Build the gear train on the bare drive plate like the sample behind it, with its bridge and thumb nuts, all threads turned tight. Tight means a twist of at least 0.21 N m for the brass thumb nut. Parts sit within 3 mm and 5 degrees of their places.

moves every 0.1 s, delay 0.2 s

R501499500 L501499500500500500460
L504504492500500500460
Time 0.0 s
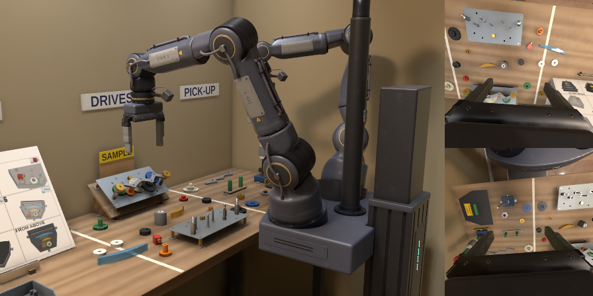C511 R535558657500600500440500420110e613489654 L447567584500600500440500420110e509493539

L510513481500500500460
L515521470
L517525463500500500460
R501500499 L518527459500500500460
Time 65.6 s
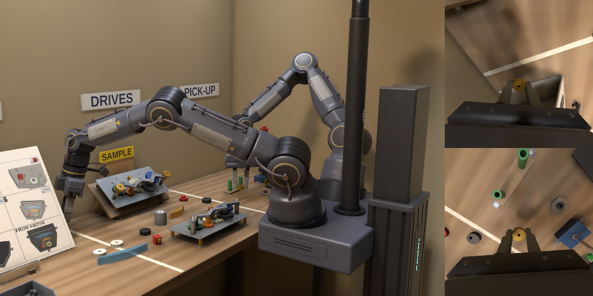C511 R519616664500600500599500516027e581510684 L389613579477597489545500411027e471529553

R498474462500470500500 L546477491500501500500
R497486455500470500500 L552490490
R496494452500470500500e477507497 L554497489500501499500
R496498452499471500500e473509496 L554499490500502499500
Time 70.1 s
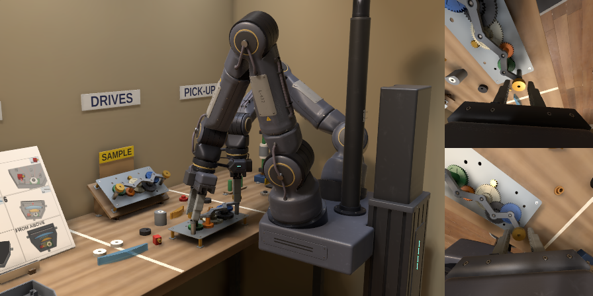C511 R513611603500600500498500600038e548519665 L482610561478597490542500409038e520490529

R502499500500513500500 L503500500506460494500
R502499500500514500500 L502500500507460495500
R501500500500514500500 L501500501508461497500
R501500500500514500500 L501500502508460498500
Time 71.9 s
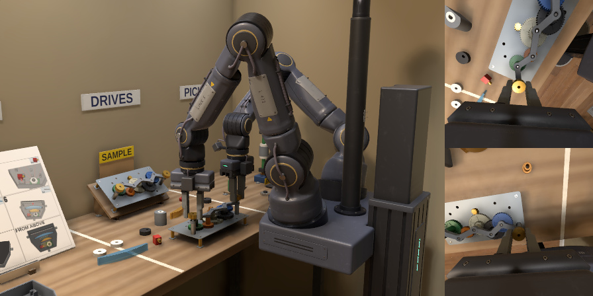C511 R514611603500600500579500562027e551512658 L482611562500600500588500453027e518491529

R501500501500553500500 L501499500500554500500
R501499501500553500500 L501499500500553500500
R501499501501554500500 L501499500500554500500
R502499501501554500500 L501499500500554500500
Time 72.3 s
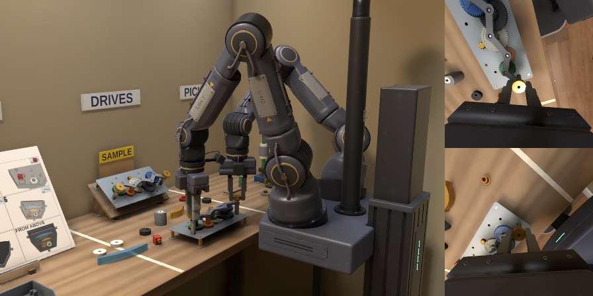C511 R513611603500600500599500487027e554506652 L482611562500600500528500404027e518491528

R502499501500554500500 L501499500501554500500
R502499501500554500500 L501499500500554500500
R502499500501552500500 L501499500500552500500
R502499500501552500500 L501499500500552500500
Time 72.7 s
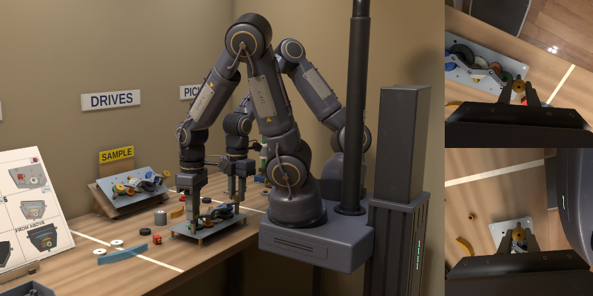C511 R513611603500600500558500419026e557502644 L482611562500600500449500414027e517491528

R502499500500553500500 L500499500500553500500
R502499500500553500500 L500499500500554500500
R502499500500554500500e506495483 L500499500501554500500
R502499500500553500500 L500499500501553500500
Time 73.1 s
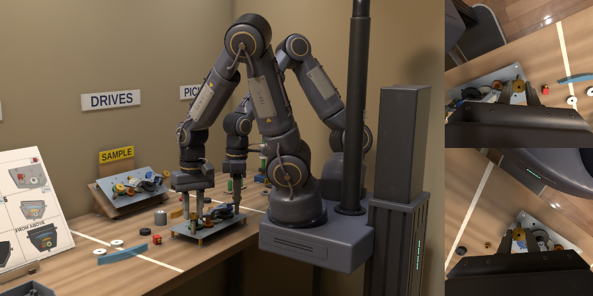C511 R513611603500600500482500402026e560498636 L482611562500600500403500477027e517492527

R502499500500552500500 L500499500500553501500
R502499500500553500500 L500499500500554501500
R502499500500553500500 L500499500500554500500
R502499500500552500500 L500499500500552501500
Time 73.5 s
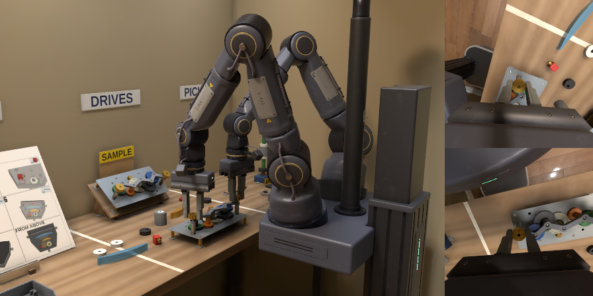C511 R513611603500600500416500445026e562496627 L482611562500600500416500555027e517492526

R502499499500553500500 L500499500500553501500
R502499499500552500500 L500499500500553501500
R502499499500553500500 L500499500501553500500
R502499499500553500500 L500499500500553500500
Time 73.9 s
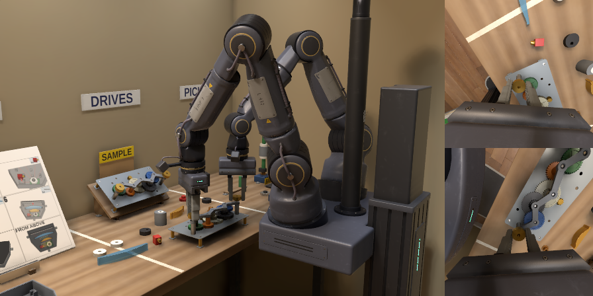C511 R513611603500600500402500521026e565495618 L482611562500600500481500598027e517492526

R501499500500548500500 L500499500500549501500e499501495
R501499500500530500500 L500499500501531501500
R501499500500511500500
hold
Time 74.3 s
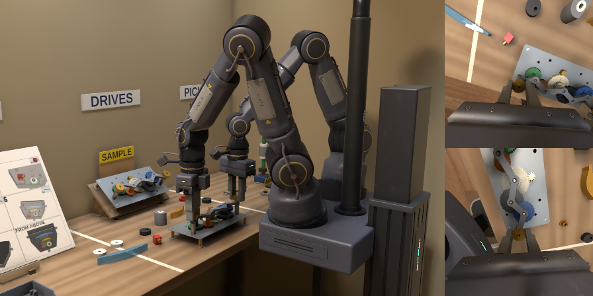C511 R514611603500600500436500577026e567496610 L482611562500600500545500589027e516493525

hold
R501499500500500500510 L500499500500500500510
L500499500500500500509
hold
hold
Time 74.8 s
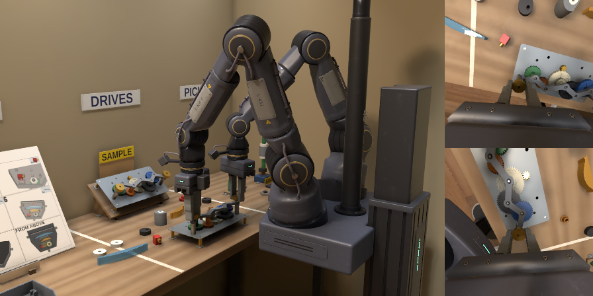C511 R514611603500600500437500578026e567496609 L482611562501600500547500588027e516493524

hold
hold
R502499500500488500500 L502499501500487500500
R502499500500466500500e495498518 L502499500500466500500
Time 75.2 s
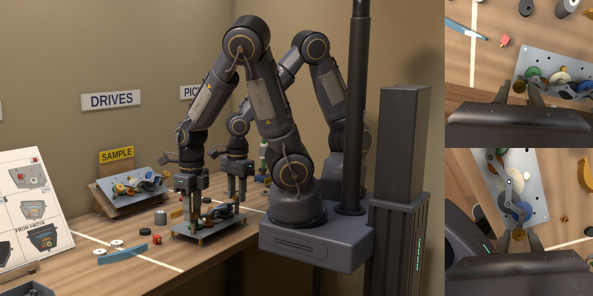C511 R513611603500600500437500578036e567496609 L482611562500600500547500588037e516493524

R501500500500452500500 L502499500500452501500
R501500501500448500500 L502499501500448501500
R501499500500447500500 L501499500500447500500
R501499500500446500500 L501499500500446500500
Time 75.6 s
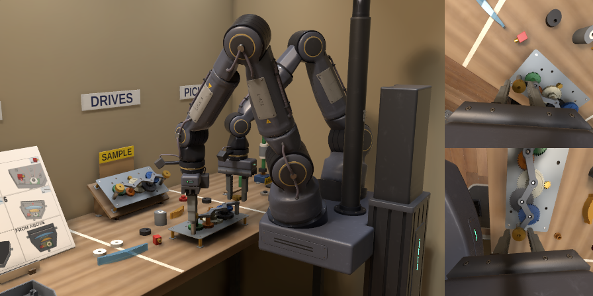C511 R513611603500600500404500526036e565495618 L482611562500600500486500599036e517492525

R501499500500448500500 L501499500500447500500
R502499500500447500500 L502499500500446500500
R502500500499447500500 L501499500500448500500
R502500500499447500500 L501499500500447500500
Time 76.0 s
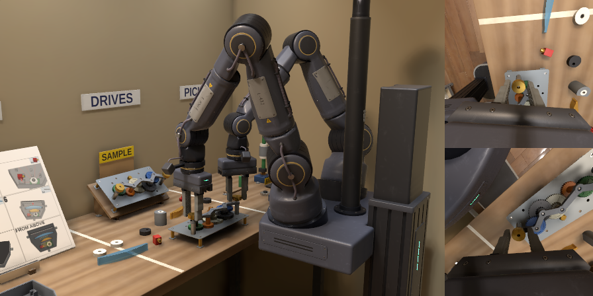C511 R513611603500600501414500449036e562496627 L482611562500600500418500558036e517492526

R501499501500447500500 L501499501500446500500
R501499500500447500500 L502499500500446500500
R502500500500447500500 L502499500500447500500
R502500500500447500500 L501500500500448500500
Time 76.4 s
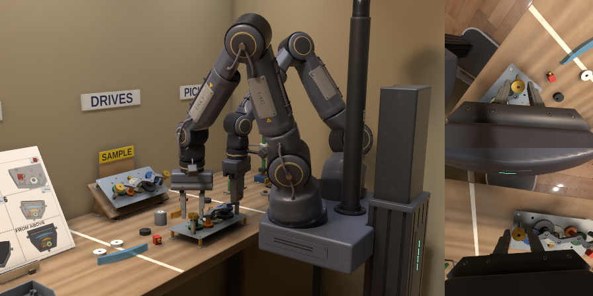C511 R513611603500600500478500402036e560498636 L482611562500600500402500481036e517491527

R501500500500446500500 L501500500500446500500
R501499500500447500500 L501499501500446500500
R501499501500448500500e493511520 L501499501500447500500
R501499500500447500500 L501499500500447500500
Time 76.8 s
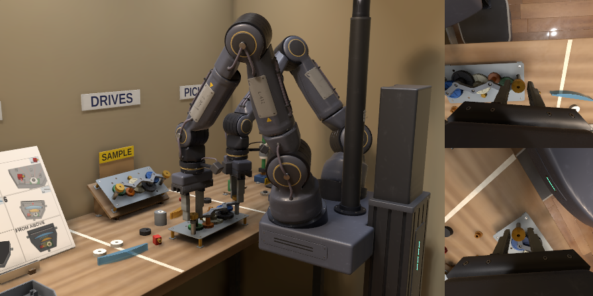C511 R513611603500600500555500416036e557501644 L482611562500600500445500417036e517491528

R501500500500447500500 L502499500500446500500
R501500500500447500500 L502499500500447500500
R502500500500448500500 L501499500500448500500
R502499500500446500500 L501499500500446500500
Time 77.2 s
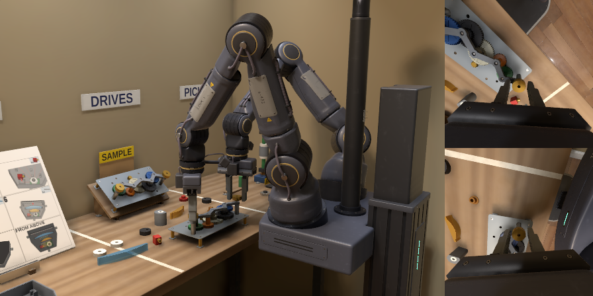C511 R513611603500600500598500481036e554506651 L482611562500600500521500402036e518491528

R501499501500447500500 L501499500500447500500
R501500500500447500500 L501500500500447500500
R501500500500447500500 L501500501500447500500
R501499500499447500500e493516517 L502499500500446500500
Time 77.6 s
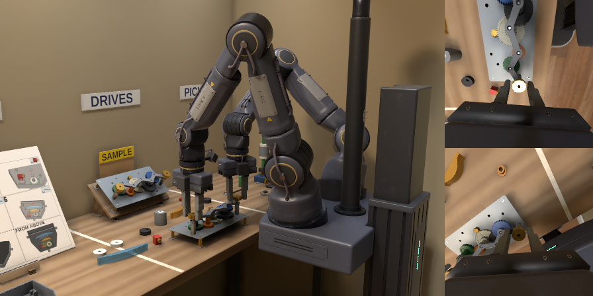C511 R513611603500600500582499558036e551512658 L482611562500600500585500448036e518491529

R501499500499460501500 L502499500500459500500
R502500500500480501500 L501499500500480500500
L501499500
R501499500
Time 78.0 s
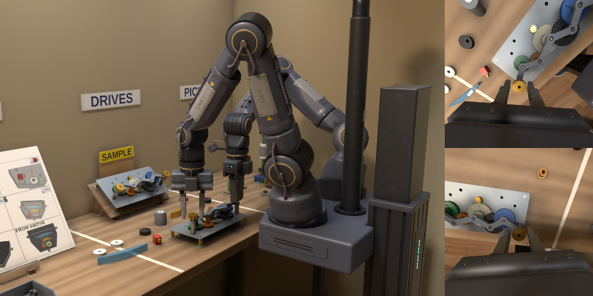C511 R513611603500600500537500593036e549516663 L482611562501600500600499503036e518491530

R501499500500500500463 L502499500500500501464
hold
hold
hold
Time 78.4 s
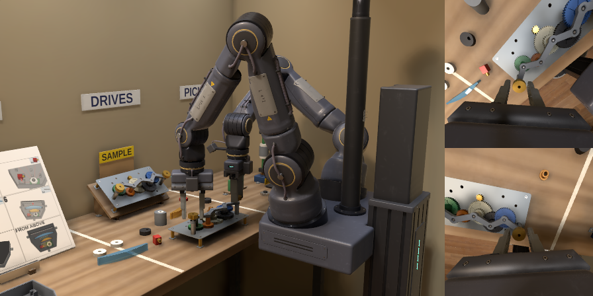C511 R513611603500600500536500593036e549516663 L482611562500600500600500504028e518490529

hold
hold
hold
hold
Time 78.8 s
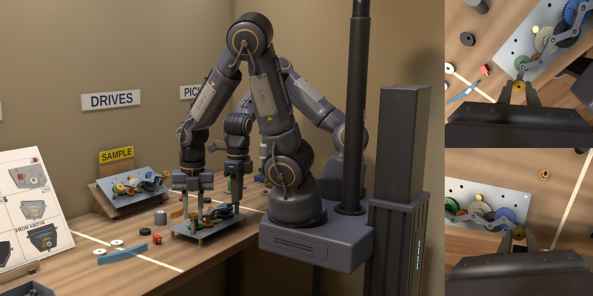C511 R514611603500600500537500593026e549516663 L482611562500600500600500504027e518490529

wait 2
R501500500500523500500 L500499500500523500500
R501500500500545500500 L500499500500545500500
R501500500500552500500 L501499500500552500500
R501500500500552500500 L501499500500553500500
R501500500500554500500 L501499500500555500500
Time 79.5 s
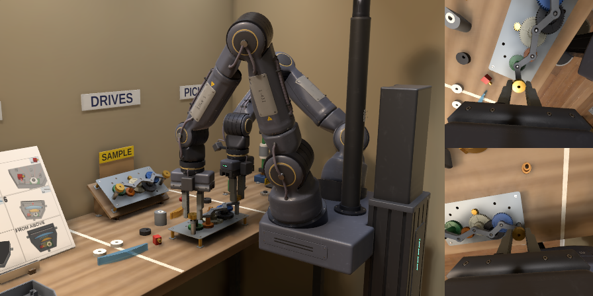C511 R514611603500600500578500562026e551512659 L482611562500600500589500454027e518491529

R501500500500553500500e506490487 L501499500500553500500
R501500501500554500500 L501499500500553500500
R502500501500552500500 L501499500500552500500
R502500501501553500500 L501499500500553500500
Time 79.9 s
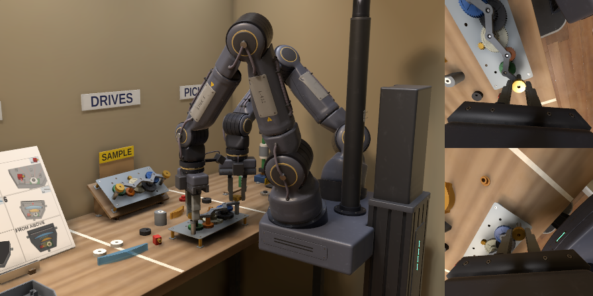C511 R513611603500600500599500486026e554507652 L482611562500600500527500404027e518491528

R502500501501553500500 L501499500500554500500
R502500501500553500500 L501499500500554500500
R502500500500554500500 L501499500500554500500
R502500500501553500500 L501499500500553500500
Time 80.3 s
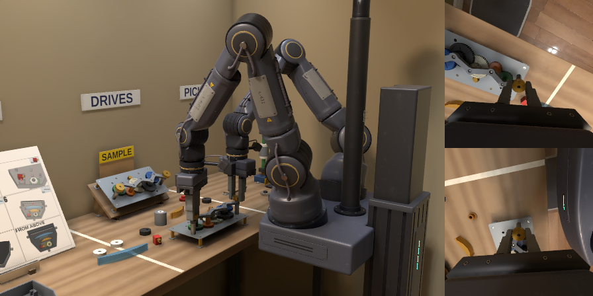C511 R513611603500600500559500419026e557502645 L482611562500600500449500414027e518491528

R502500500500553500500 L501499500500554500500e497501495
R502500500500554500500 L501499500500554500500
R502500500500553500500 L501499500500553500500
R502500500500552500500e505496484 L501499500500552500500
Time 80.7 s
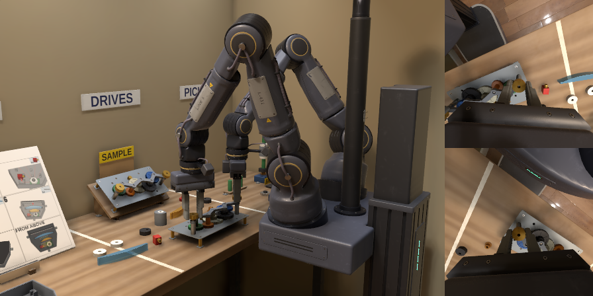C511 R513611603500600500482500402026e559498636 L482611562500600500403500477027e517492527

R502500500500553500500 L500499500500553500500
R502500500500552500500 L500499500500553500500
R502500500500552500500 L500499500500553500500
R502500500500553500500 L500499500500553500500
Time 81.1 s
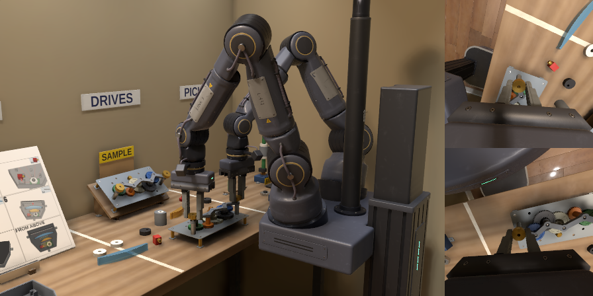C511 R513611603500600500417500444026e562496628 L482611562500600500416500554027e517492526

R502500499500554500500 L500499500500554500500
R502500499500553500500 L500499500500553500500
R502500499500553500500 L500499500500553500500
R502500499500553500500 L500499500500554500500
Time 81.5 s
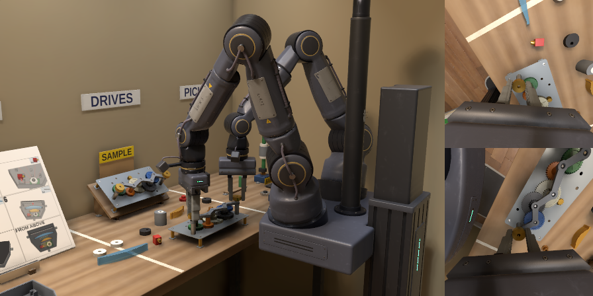C511 R513611603500600500405500531026e565495618 L482611562500600500490500599027e516492525

R501500500500549500500 L500499500501550501500
R501500500500531500500 L500499500501531501500
L500499500500511500500
hold
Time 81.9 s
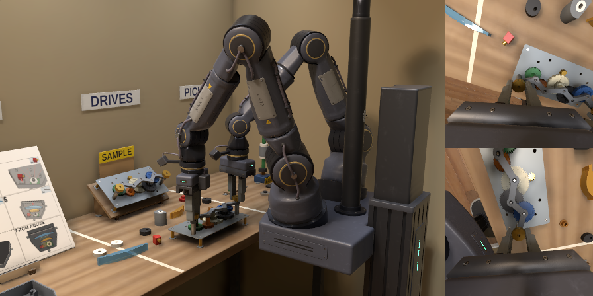C511 R514611603500600500436500577026e567496610 L482611562500600500545500589027e516493525

hold
L501499500500500500500
R501500500500500500500
hold
hold
L501499500500500500500
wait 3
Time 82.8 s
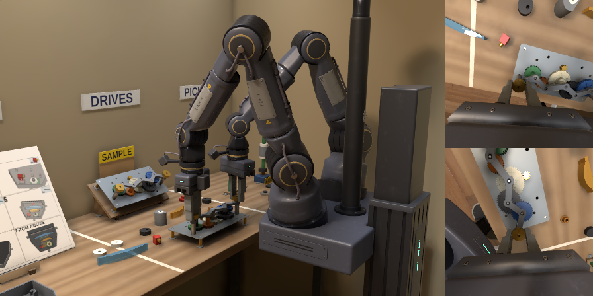C511 R514611603500600500437500578026e567496610 L482611562501600500547500588027e516493525

R501500500500500500510 L501499500500500500510
L501499500500500500509
hold
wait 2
R502499500500486500500 L501499501500485501500
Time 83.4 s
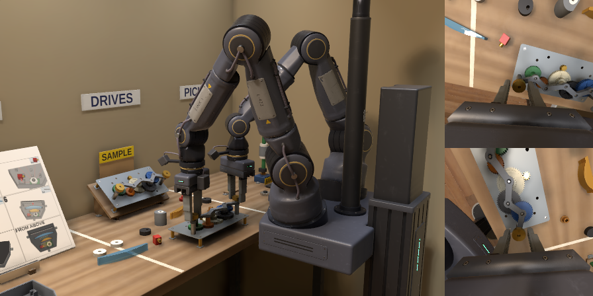C511 R513612603500600500437500578036e567496610 L482611562501600500547500588037e516493525

R502499500500464500500 L501500501500463501500
R501499500500451500500 L501500500500451500500
R501499500500448500500 L501499500500448500500
R501499500499447500500 L501499500500447500500
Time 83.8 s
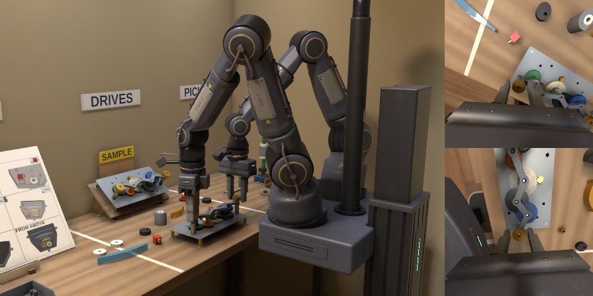C511 R514611603500600501410500543036e566495615 L482611562500600500503500600036e516492525

R502500500499447500500 L502499500500447500500
R501500501500447500500 L501499500500447500500
R501499500500447500500 L501499500500447500500
R501499500500447500500 L501499500500446500500
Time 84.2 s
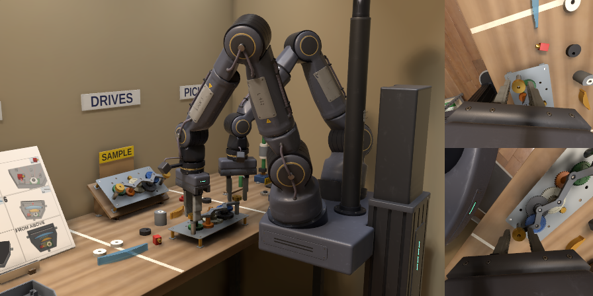C511 R513612603500600500407500464036e563496624 L482611562500600500431500572036e517492526

R501499500500447500500 L502499501500446500500
R502500500500448500500 L502499500499447500500
R502500500500447500500 L502499500499447500500
R502500501500447500500 L501499500500447500500
